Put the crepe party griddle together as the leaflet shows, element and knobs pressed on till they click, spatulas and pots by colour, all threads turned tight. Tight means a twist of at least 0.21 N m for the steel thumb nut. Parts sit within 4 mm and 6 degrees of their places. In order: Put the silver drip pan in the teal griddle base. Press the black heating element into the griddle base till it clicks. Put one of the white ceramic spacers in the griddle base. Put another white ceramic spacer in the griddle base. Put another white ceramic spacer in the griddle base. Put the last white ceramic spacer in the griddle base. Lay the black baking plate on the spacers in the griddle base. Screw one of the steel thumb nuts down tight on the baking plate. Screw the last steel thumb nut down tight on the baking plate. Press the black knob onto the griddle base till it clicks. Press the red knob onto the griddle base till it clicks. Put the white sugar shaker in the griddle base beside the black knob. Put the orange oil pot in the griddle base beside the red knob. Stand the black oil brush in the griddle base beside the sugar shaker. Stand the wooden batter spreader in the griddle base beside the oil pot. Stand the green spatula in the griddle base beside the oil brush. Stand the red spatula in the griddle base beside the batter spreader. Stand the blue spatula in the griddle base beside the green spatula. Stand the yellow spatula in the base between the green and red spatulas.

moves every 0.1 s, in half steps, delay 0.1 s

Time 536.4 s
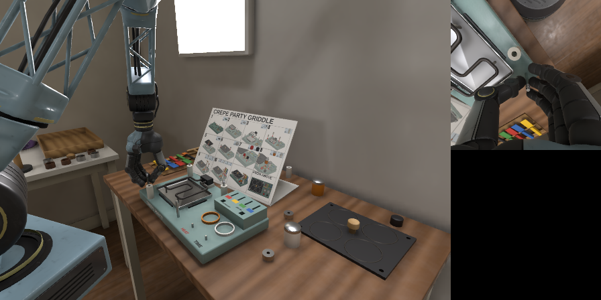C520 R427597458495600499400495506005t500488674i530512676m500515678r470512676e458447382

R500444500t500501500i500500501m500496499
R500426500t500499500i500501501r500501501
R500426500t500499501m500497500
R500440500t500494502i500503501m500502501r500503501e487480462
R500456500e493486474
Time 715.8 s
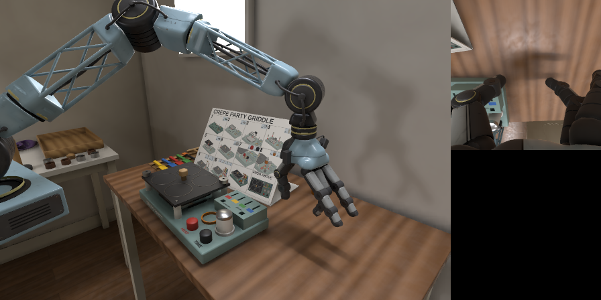C520 R552592406504600500559498420081t500447675i530624657m500551678r470624657e447481440

R584508586508486488500
R570508600510486488500e518536508
R557508609510484488500e512532516
R545506615510484488500e506524518
R539504617510486488500e504522520
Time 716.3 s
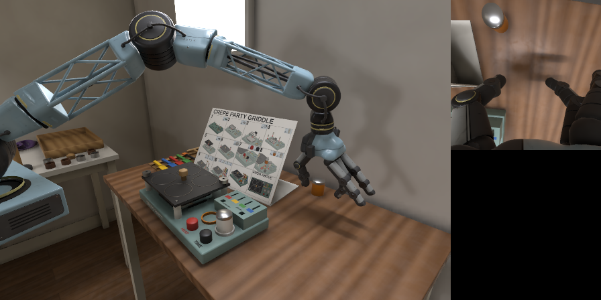C520 R570595432512599509570498428081t500447675i530624657m500551678r470624657e453492442

R535506615510488490500e504526520
R531506611510490492500e506530518
R526506593508492492500
R518502572506494494500
R511500540
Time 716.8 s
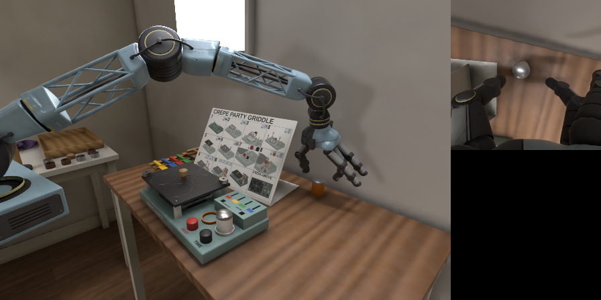C520 R578596459517597516576498435081t500447675i530624657m500551678r470624657e455500446

hold
hold
hold
hold
hold
R500500498
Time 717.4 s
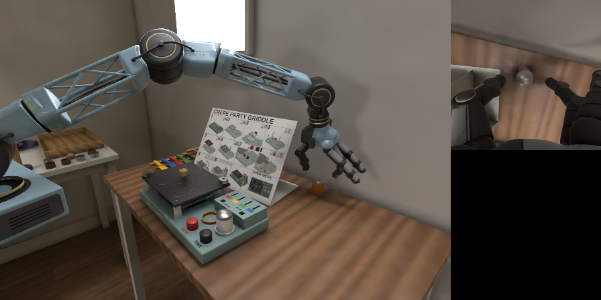C520 R579596460517597517576498435081t500447675i530624657m500551678r470624657e455500446

R500500496
hold
hold
hold
R498510502t500504500m500496500
R496522502t500507500m500493500
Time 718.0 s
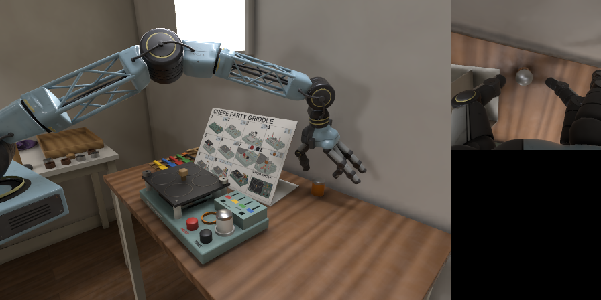C520 R579597460517597517576498435081t500447675i530624657m500551678r470625657e455500446

R496532504t500511500m500490500
R496536502t500512500m500488500
R496534502t500512500m500488500
R500528500t500511500m500488500
R500518500t500511500m500489500
